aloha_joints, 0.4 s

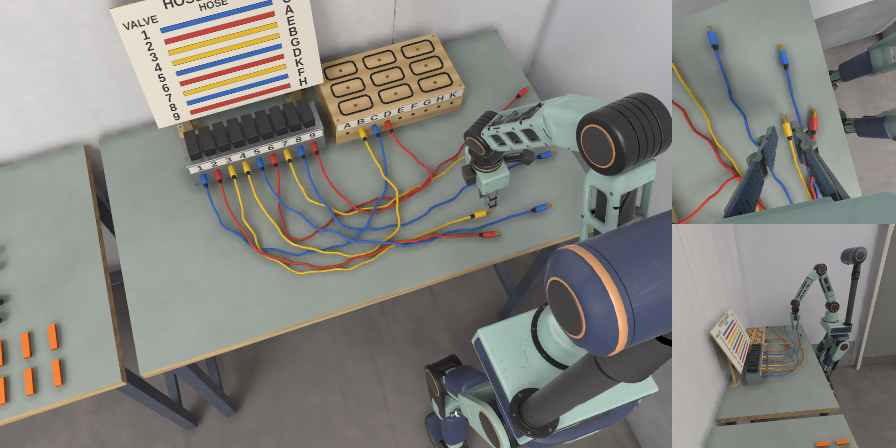R joints -2 18 5 128 -21 38 116, 392 -10 81, -1 -20 -98, -100 3 1, 25. Torso joints 380. Base. Camera -152 506 1295, 44 -12 -89, -32 -95 -3
[-0.039, 0.317, 0.096, 2.231, -0.374, 0.668, 2.033, 0.18, 0.380, 0.000, 0.000, 0.000]

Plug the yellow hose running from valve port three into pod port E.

[-0.085, 0.400, 0.074, 2.236, -0.414, 0.590, 2.106, 0.18, 0.380, 0.000, 0.000, 0.000]
